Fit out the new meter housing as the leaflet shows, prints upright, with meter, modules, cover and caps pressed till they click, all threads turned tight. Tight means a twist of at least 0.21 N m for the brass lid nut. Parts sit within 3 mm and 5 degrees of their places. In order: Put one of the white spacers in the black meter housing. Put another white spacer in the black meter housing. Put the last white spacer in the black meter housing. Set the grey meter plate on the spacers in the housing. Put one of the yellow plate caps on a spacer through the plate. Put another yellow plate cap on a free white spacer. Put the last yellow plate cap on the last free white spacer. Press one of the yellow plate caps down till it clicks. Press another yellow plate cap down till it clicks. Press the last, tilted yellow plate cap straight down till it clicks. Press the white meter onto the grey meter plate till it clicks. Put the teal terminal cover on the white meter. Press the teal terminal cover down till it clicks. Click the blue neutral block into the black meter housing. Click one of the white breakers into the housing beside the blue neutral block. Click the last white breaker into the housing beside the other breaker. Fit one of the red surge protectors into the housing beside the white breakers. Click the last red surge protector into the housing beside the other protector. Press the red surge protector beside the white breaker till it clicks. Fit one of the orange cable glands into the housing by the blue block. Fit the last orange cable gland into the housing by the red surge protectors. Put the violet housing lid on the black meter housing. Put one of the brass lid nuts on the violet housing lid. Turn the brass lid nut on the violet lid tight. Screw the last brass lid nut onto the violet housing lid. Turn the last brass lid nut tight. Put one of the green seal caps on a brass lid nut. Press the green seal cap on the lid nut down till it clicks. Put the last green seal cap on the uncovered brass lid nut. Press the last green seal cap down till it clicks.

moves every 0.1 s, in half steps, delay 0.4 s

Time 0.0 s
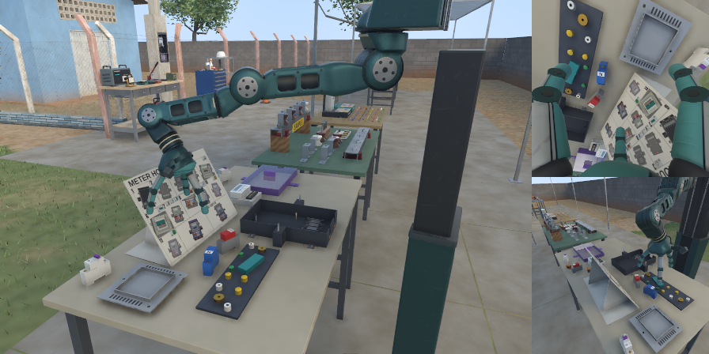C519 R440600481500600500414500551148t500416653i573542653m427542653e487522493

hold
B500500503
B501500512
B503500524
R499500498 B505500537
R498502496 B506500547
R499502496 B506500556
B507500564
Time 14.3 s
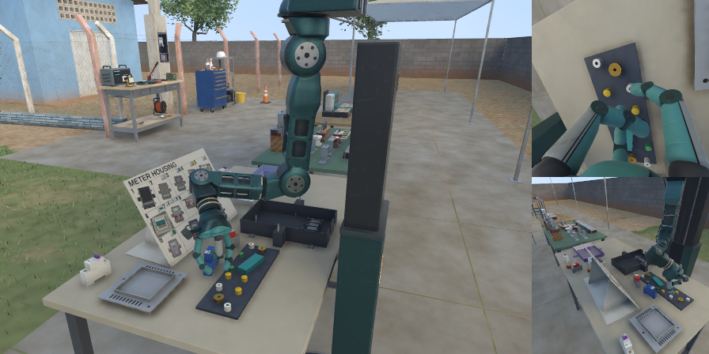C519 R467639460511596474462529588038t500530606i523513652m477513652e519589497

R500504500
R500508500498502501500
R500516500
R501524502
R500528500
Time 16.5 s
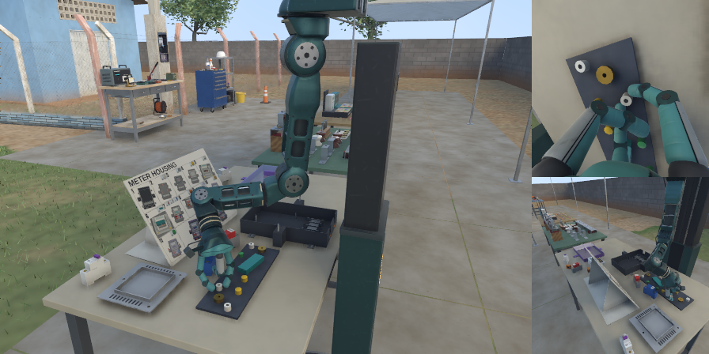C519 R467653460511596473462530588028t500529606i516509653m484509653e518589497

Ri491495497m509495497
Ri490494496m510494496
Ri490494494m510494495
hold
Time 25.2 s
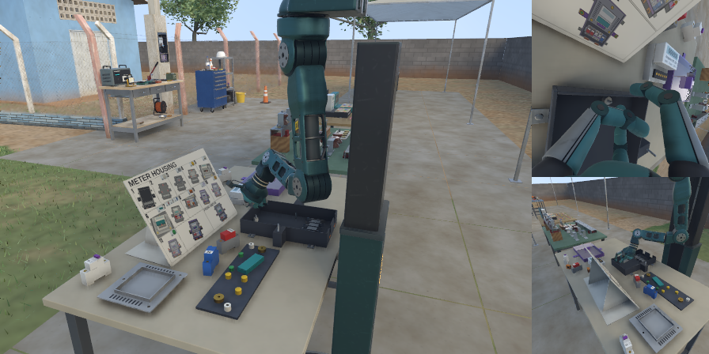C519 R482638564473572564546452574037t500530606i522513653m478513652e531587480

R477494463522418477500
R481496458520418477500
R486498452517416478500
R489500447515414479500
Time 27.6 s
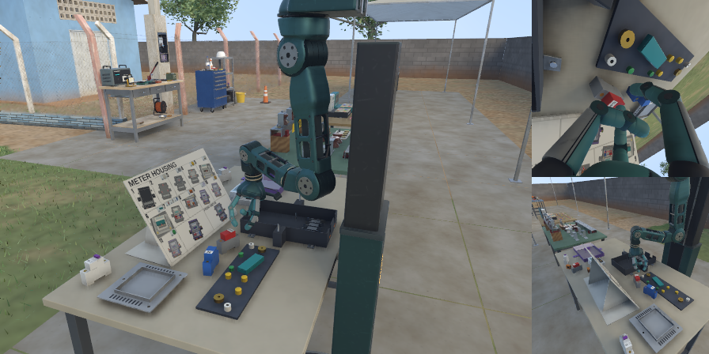C519 R481638520480585452468448421037t500529606i522513653m478513652e534588487

R506504498504466499500
R502506501502476501500
R502506501502478501500
R502506499504478499500
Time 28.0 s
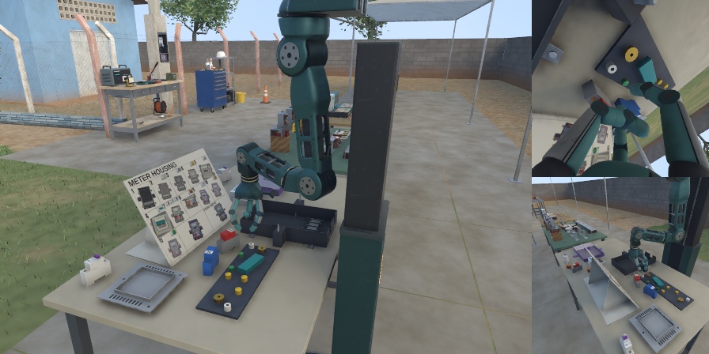C519 R484639518496587452496452413037t500530606i522513653m478513652e535588488

R502506499504480499500
R502506501504480501500
R502506501502478501500
R502508501502478499500
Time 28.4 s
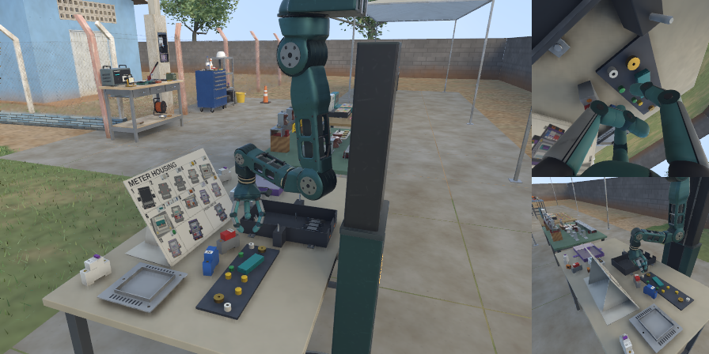C519 R485640518505589454512454412037t500529606i522513653m478513652e535588488

R502512501504482501500
R502518501504486501500
R502522501502486499500
R501522502502488499500
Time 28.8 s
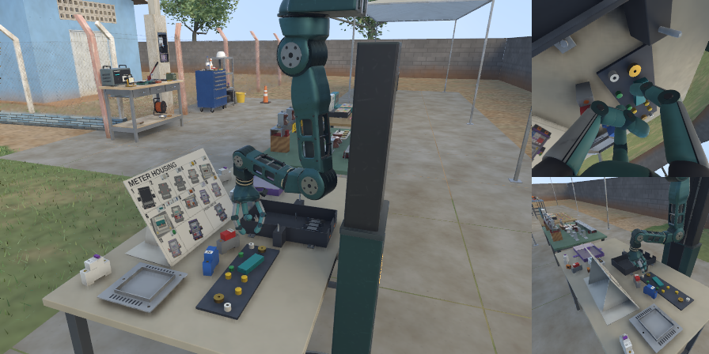C519 R485642519512590457526456414037t500530606i522513653m478513652e535588489

R498518501
R500514500500498500500
R500510500
hold
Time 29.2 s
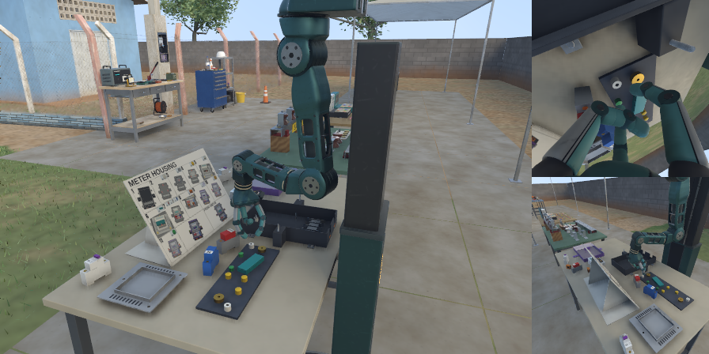C519 R486646519517590461535457417037t500529606i522513653m478513652e536588489

R500502500
hold
hold
hold
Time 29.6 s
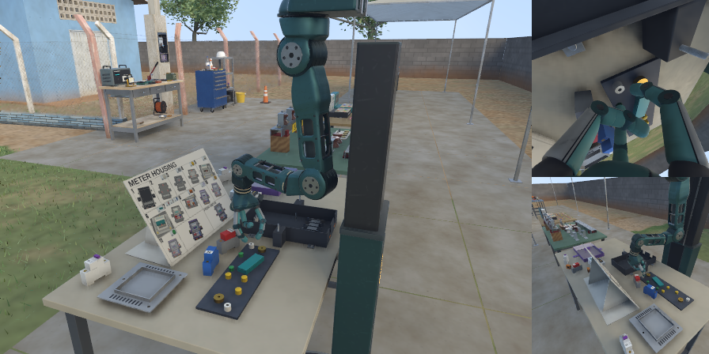C519 R486648519517590461536457417037t500530606i522513653m478513652e536588489

R502504499
R502508501501500502500
R502514501
R500518500
R499520498
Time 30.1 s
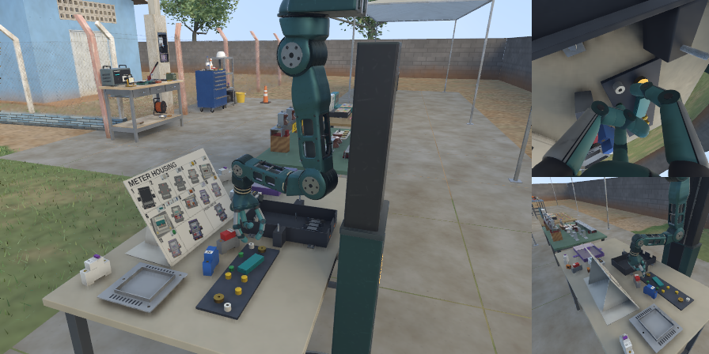C519 R486649519517590461536457417037t500529606i522513653m478513652e536588489

R498520501
R500514500
R500506500
R500502500
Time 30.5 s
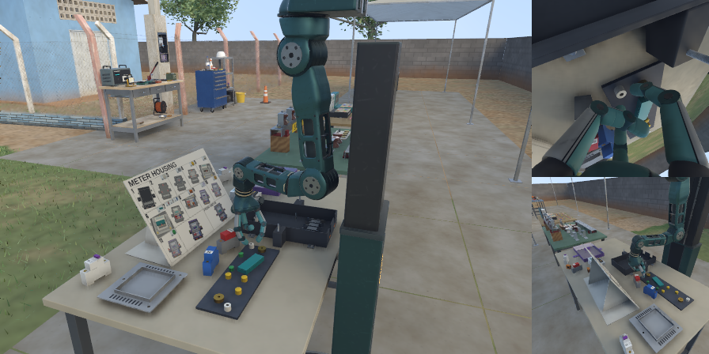C519 R486652519516591461536458417037t500529606i522513653m478513652e536588488

hold
hold
hold
Ri492495499m508495500
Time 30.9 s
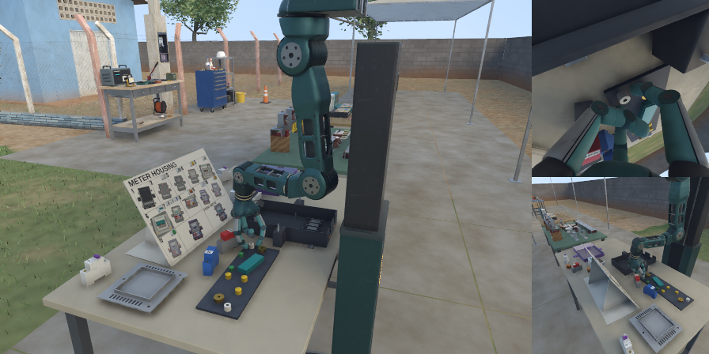C519 R486655519516591461536458417037t500530606i522513653m478513652e536588488

hold
hold
Ri497498500
Ri496498499m505497499
Ri495497499m507496499
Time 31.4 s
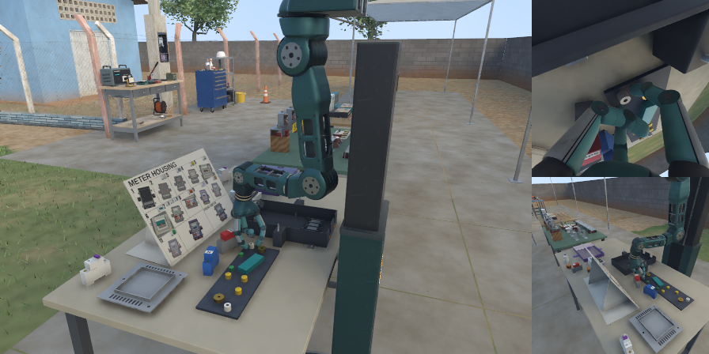C519 R486655519516591461536458417033t500529606i519511653m481511653e536588489

Ri493496498m509495498
Ri492495498m509495497
Ri491495497m510494496
Ri489494495m510494494
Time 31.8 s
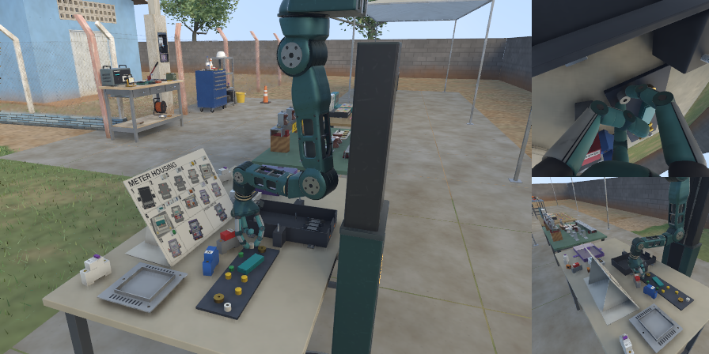C519 R486655519516591461536458417027t500530606i515509653m484509653e536588489

hold
hold
R500482500
R505458503500502500500
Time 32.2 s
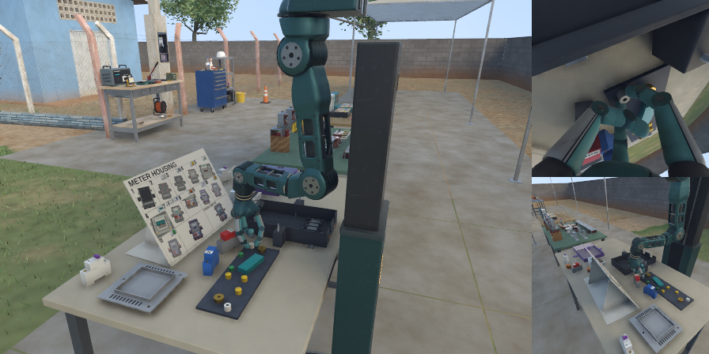C519 R486654519516591461536458417026t500529606i515509654m486508654e536588489

R519436513500512500500
R538424524500524500500
R559436539499540498500
R575460549499550498500
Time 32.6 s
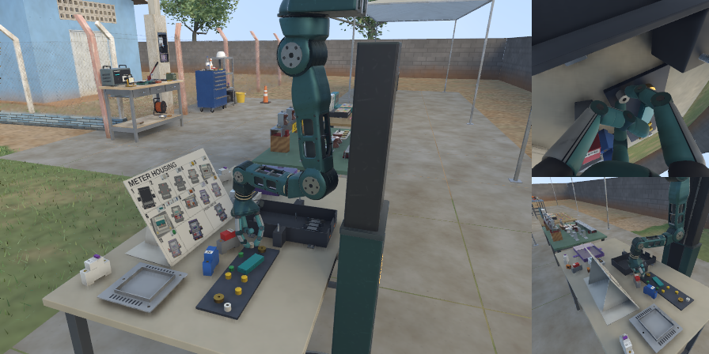C519 R486652519516591461536458417025t500529606i515509654m486508653e537588488

R580482553499554498500
R581498555499554498500
R583514557499556498500
R580526553499552498500
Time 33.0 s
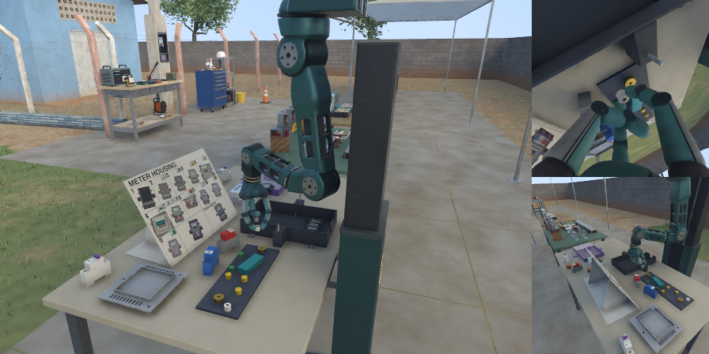C519 R495638526507591459516458411025t500530606i515509654m486508653e534587482

R554538536501536498500
R526542517501516498500
R508534506501506498500
R502522501
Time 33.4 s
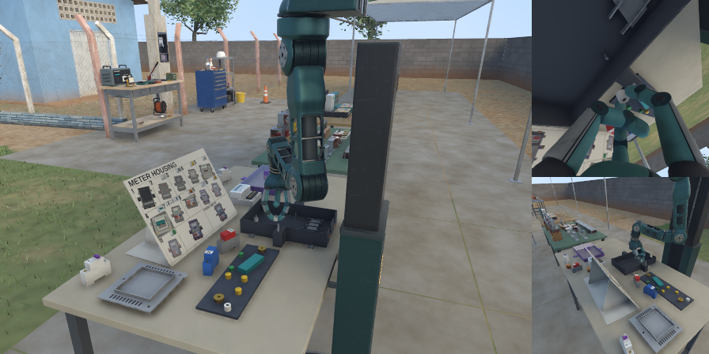C519 R513638538489590458479457412025t500529606i515509654m486508653e525588482

R500512500
hold
R500502500
hold
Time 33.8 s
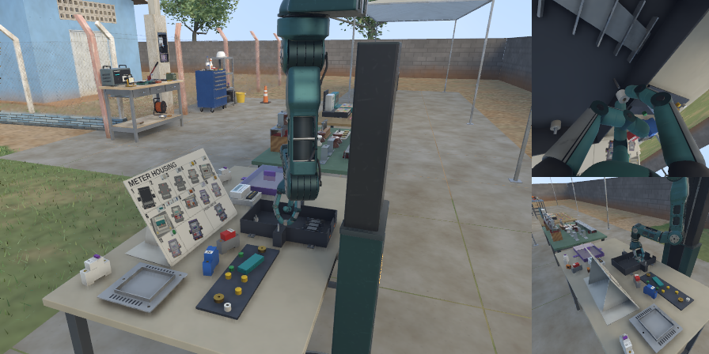C519 R518646541485590460468457415025t500530606i515509654m486508653e524588483

hold
hold
R499502498
R499504496
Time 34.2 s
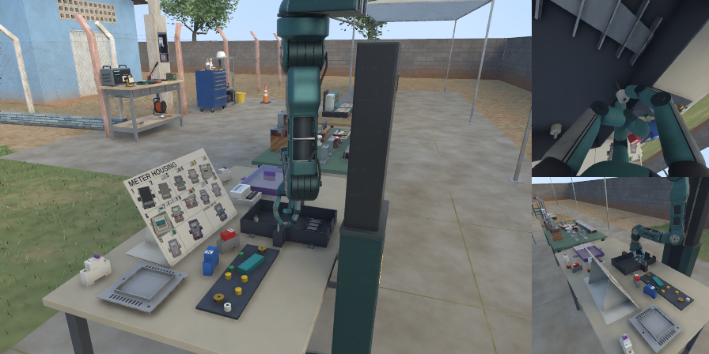C519 R518647541485591461468458415025t500529606i515509654m486508653e524588483

R498506494
R499506496
R499508498
R500510500
R500512500
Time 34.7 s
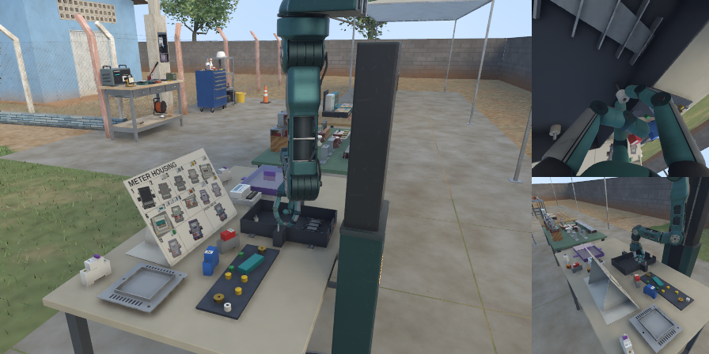C519 R518647541485591461468458415025t500529606i515509654m486508653e524588482

R501512502
R500510500
R500510500
R500512500
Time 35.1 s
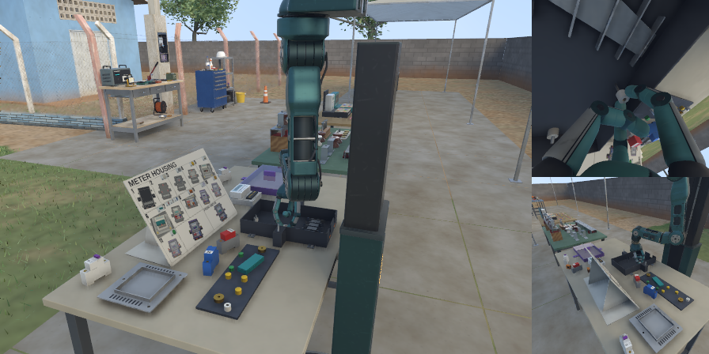C519 R517649540485591461468458415025t500530606i515508654m486508653e524588482

R500512500
R500510500
R500510500
R500510500
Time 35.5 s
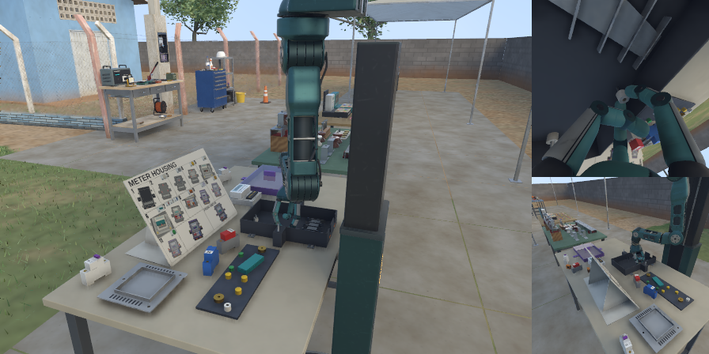C519 R517652541485591461468458415025t500529606i515508654m486508653e524588483

R500510500
hold
R500502500
hold
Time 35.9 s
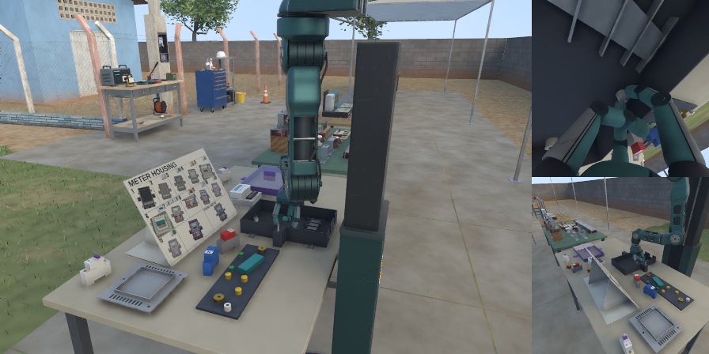C519 R517654541485591461468458415025t500530606i515508654m486508653e524588483

hold
Ri508504500m490505500
Ri512507500m486508499
Ri514508499m487507498
Ri507504500m492504500
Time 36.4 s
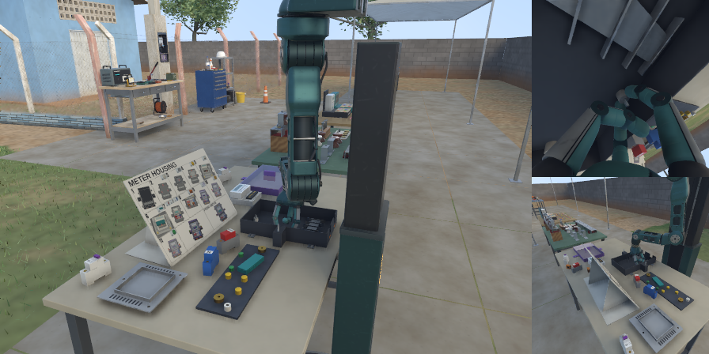C519 R517655541485591461468458415025t500530606i515508654m486508653e524588483

Ri499500500m501500501
Ri496498500m504498501
Ri496498499
hold
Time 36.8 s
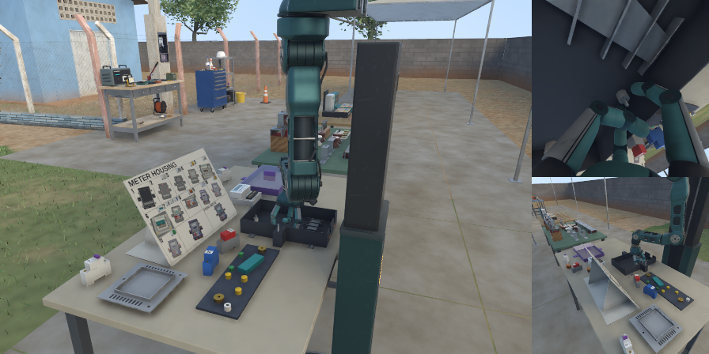C519 R517655541485591461468458415044t500529606i527515653m474515651e524588483

hold
R500482500
R498458501500498500500
R482434503504490499500
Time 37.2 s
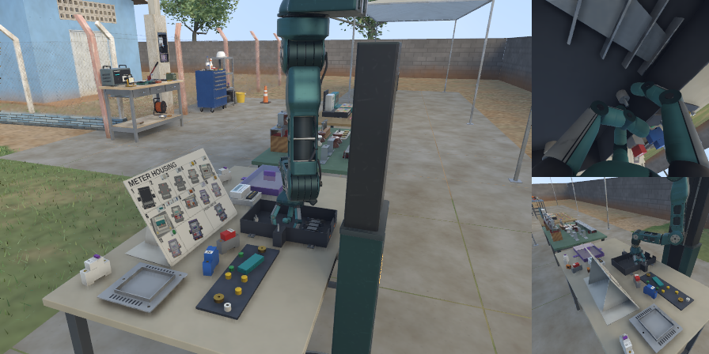C519 R517655541485591461468458415038t500530606i523513653m477513652e524588483

R464420504506480498500
R436428502510466497500
R414448498514456498500
R405468488516452499500
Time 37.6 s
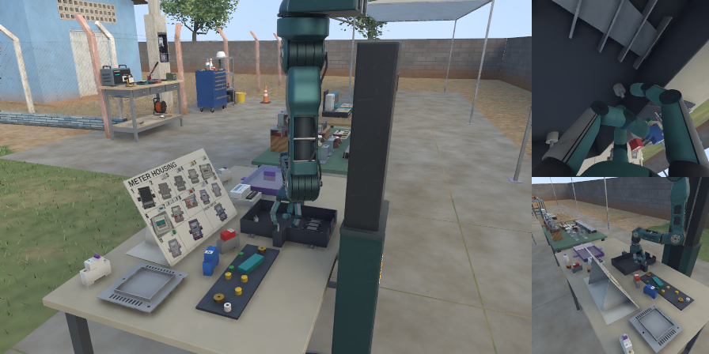C519 R516647541487591462470459414038t500529606i522513652m478513652e525588482

R402484479517450501500
R404494466518450503500
R407498454516452504500
R410500443516452506500
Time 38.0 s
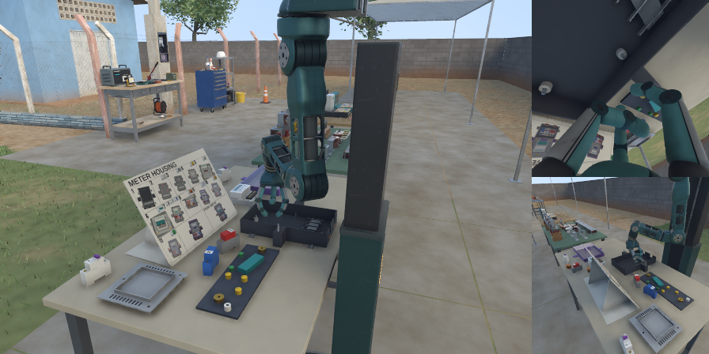C519 R500635540499595469497469405038t500530606i522513652m478513652e530588484

R414502434515452508500
R421502423514452511500
R429502415514454511500
R438502404514454511500
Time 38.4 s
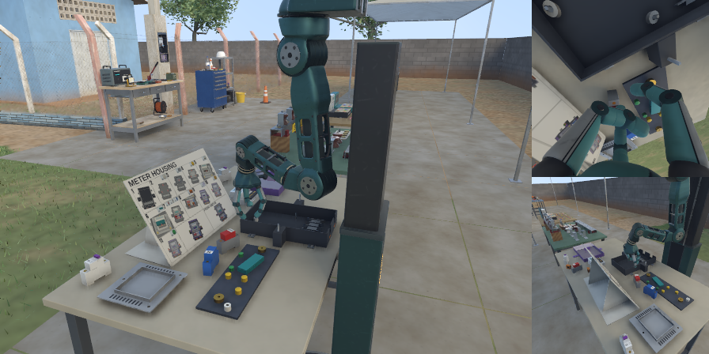C519 R480634531507598483532482407038t500529606i522513652m478513652e536588489

R445502397512452511500
R457500390510452514500
R467500382508452514500
R480502377506452515500
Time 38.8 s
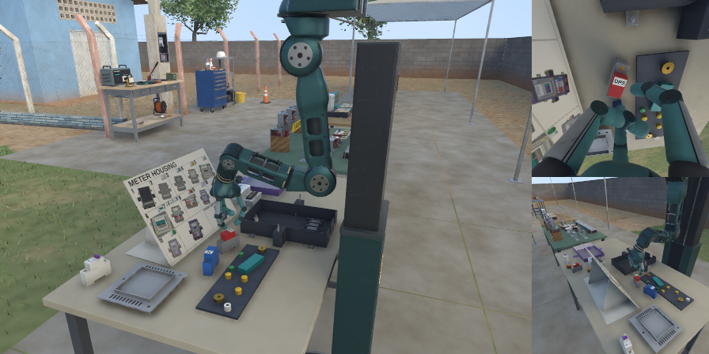C519 R465634513504600497563495423038t500529606i522513652m478513652e539588497

R491502371506452515500
R505502369505452515500
R518502372503452516500
R532504374503452516500
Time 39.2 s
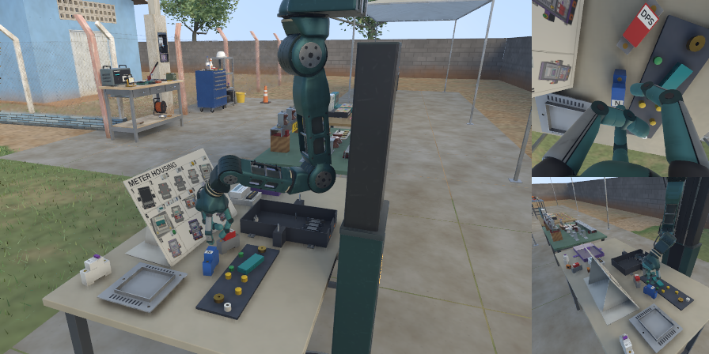C519 R458634489494600504586507450038t500529606i522513652m478513652e536588504

R543510379501454516500
R553524389500458515500
R555540403500462513500
R538548439498476507500
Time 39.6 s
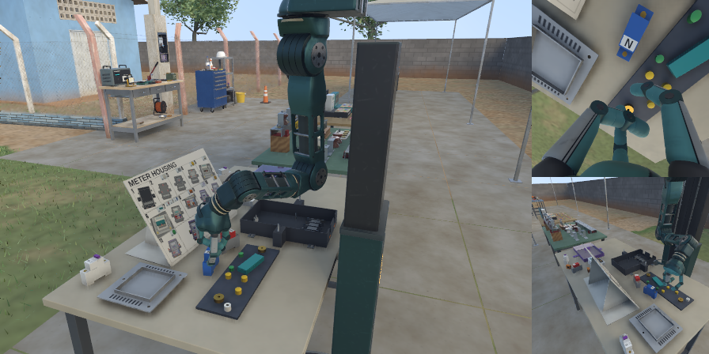C519 R461634461481598504597520483038t500529606i522513652m478513652e530588507

R519548472497488503500
R505534490
R501520498
R500510500
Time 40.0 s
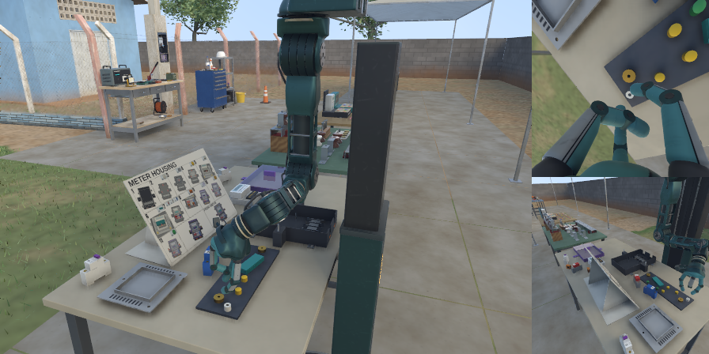C519 R471641442471596499595529508038t500530606i522513652m478513652e526589506

R500506500
hold
hold
hold
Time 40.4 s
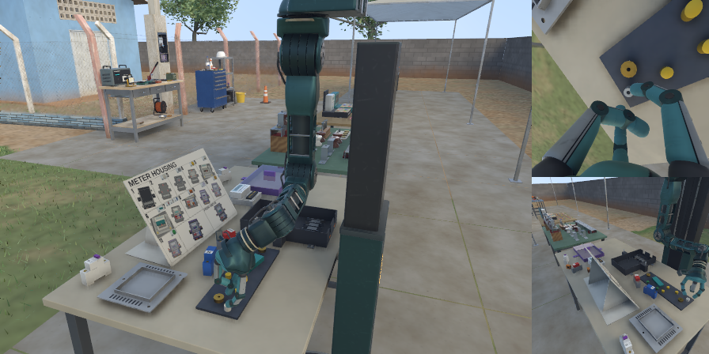C519 R472647440471596497595530509038t500529606i522513652m478513652e526589506

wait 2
R500504500
R500508500
R500514500
R500518500
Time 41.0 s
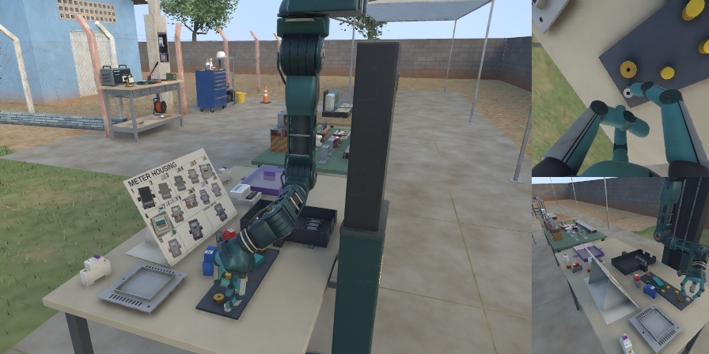C519 R472647440471596497595529509038t500529606i522513652m478513652e526589506

R500520500
R500520500
R500514500
R500506500
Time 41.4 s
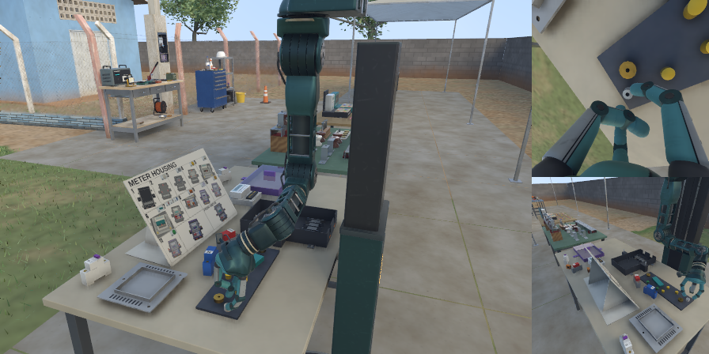C519 R472649440471596497595529509038t500530606i522513652m478513652e526589506

R501502502
hold
hold
R500500500
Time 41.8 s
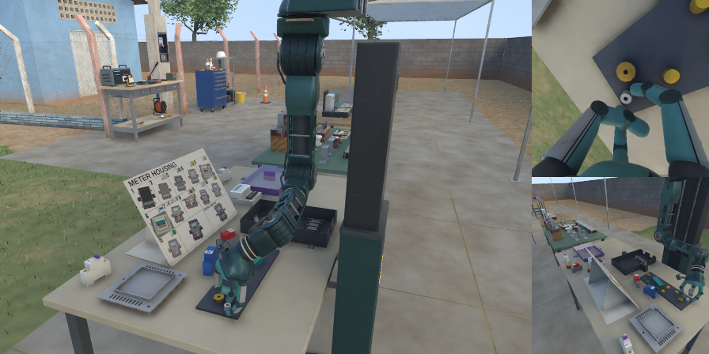C519 R472653440471596497595529509038t500529606i522513652m478513652e525589505

Ri491495500m509495500
hold
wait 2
Ri497498499m503498499
Ri496497499m504497499
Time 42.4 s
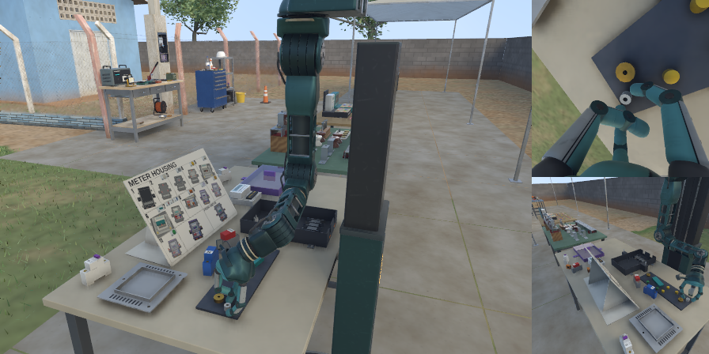C519 R472653440471596497595529509033t500529606i519511653m481511653e525589505

Ri494497498m506497498
Ri493496498m507496498
Ri492496497m507496497
Ri492495496m508495496
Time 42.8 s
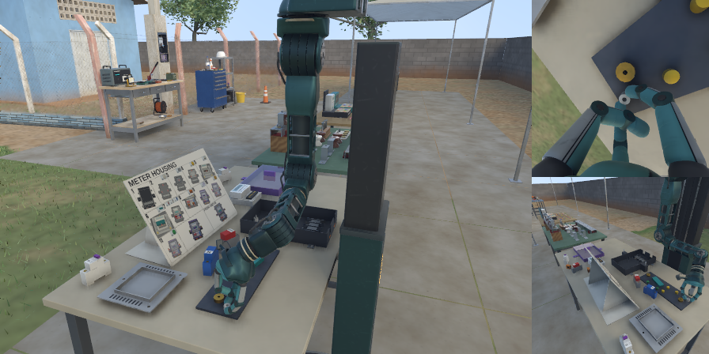C519 R472653440471596497595529509027t500530606i515509653m485509653e525589505

hold
hold
R500482500
R497460503500502500500
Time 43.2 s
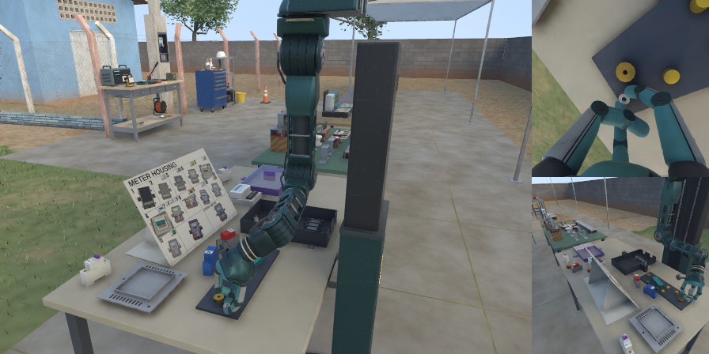C519 R472653440471596497595529509025t500529606i514508653m486508653e525589505

R480438518500510500500
R463428538500520500500
R444440565500532500500
R430460589502542499500
R431478606502548499500
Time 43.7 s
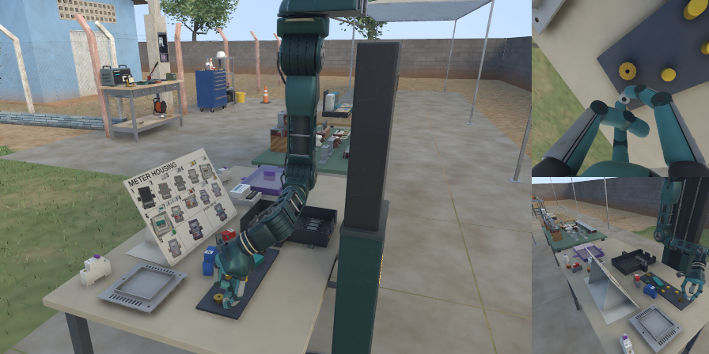C519 R470645442471596498595529506025t500529606i514508653m486508653e526589506

R437490612501550502500
R448496620502552501500
R460498625502552501500
R471500627502550501500
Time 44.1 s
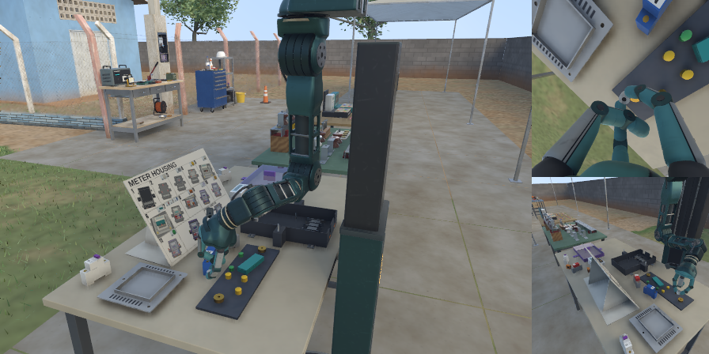C519 R457635460472596506594528479025t500530606i514508653m486508653e529589505

R482502630502550501500
R496500628502552501500
R507500629502552501500
R520500630502550501500
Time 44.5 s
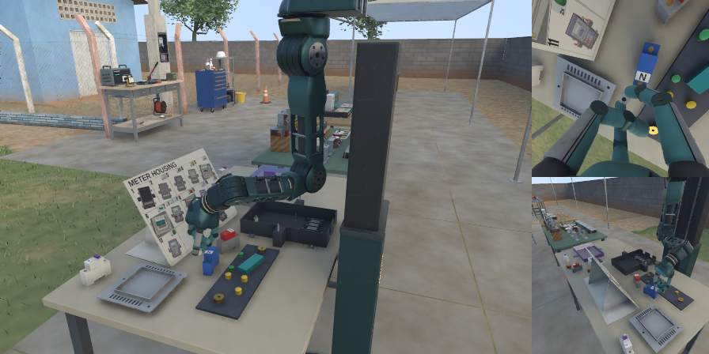C519 R448635487477596516579528446025t500529606i514508653m486508653e531589503

R531500626502550501500
R543500623502552501500
R554500618502552499500
R564502612502550499500
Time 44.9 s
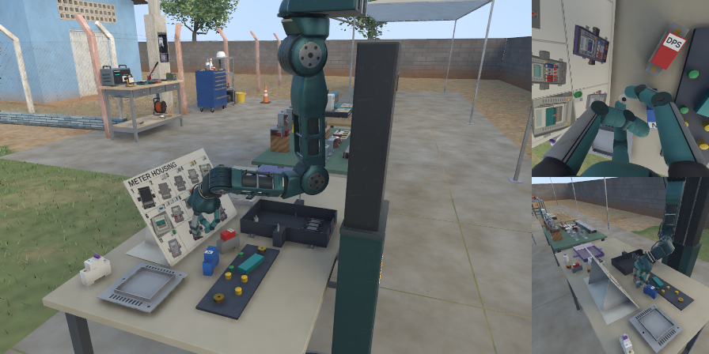C519 R449635515484596523553528420025t500530606i514508653m486508653e532589500

R575502607504550499500
R585500598504552499500
R594500591502552499500
R601500581502552499500
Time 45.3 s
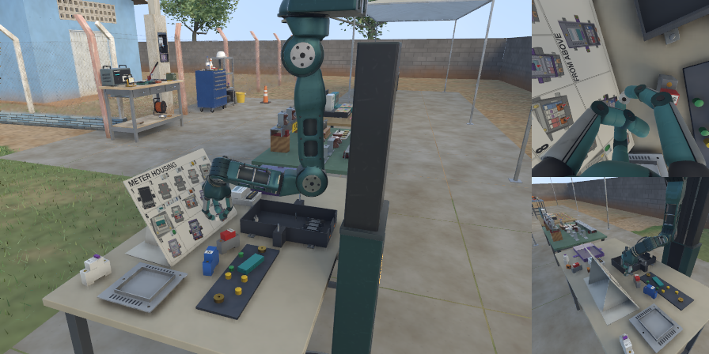C519 R460635541494596527520528406025t500529606i514508653m486508653e532589496

R608500570502552499500
R616500560502550499500
R621500550502550499500
R624500538501552498500
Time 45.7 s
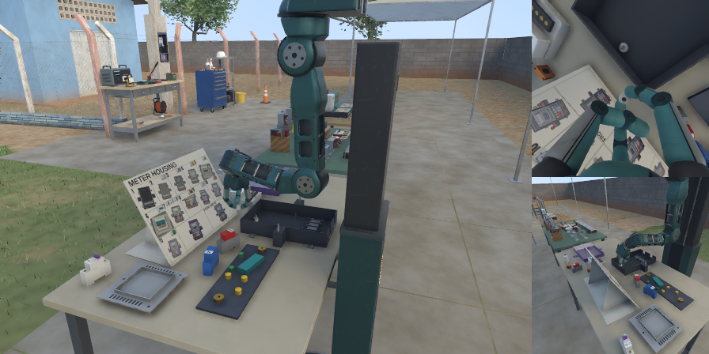C519 R480635561505596528484528406025t500530606i514508653m486508653e531589493

R625504528501552498500
R623514516501550498500
R612526505501544498500
R577538498501530498500
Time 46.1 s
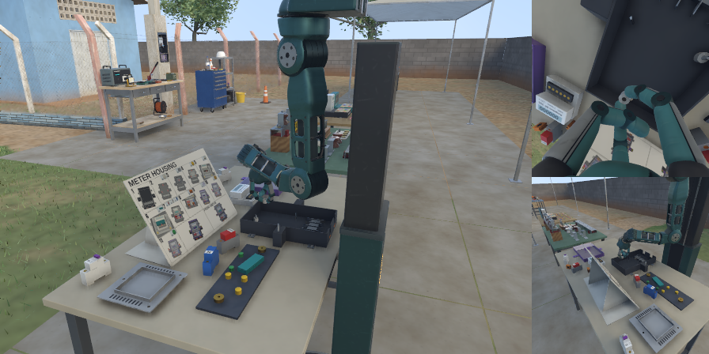C519 R506634572514596524450528418025t500529606i514508653m486508653e529589491

R539542499501516498500
R515534500
R502520501
R498510501
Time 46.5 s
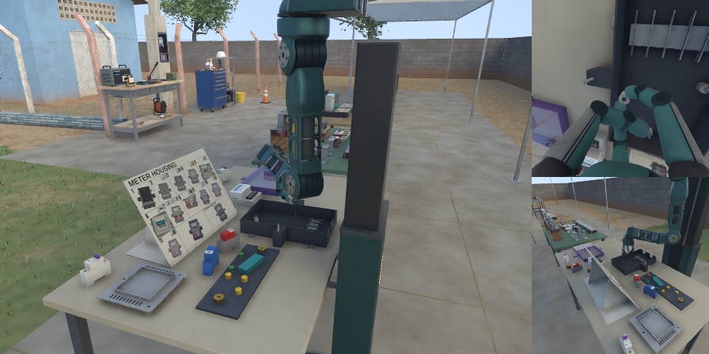C519 R529639574521596519427528437025t500529606i514508653m486508653e526589489

R500504500
R500502500
hold
hold
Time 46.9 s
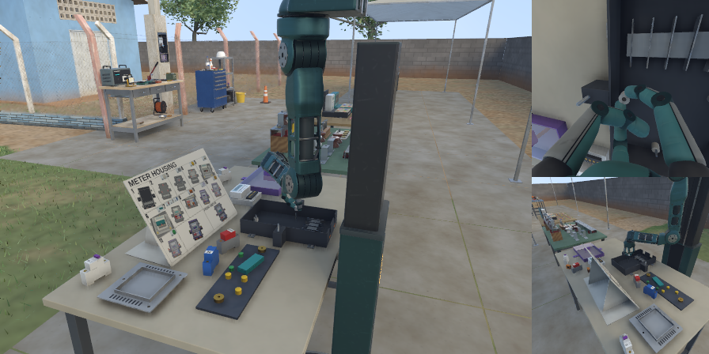C519 R531645574523596518426529439025t500530606i514508653m486508653e526589490

hold
R499502498
R498506494
R499510496
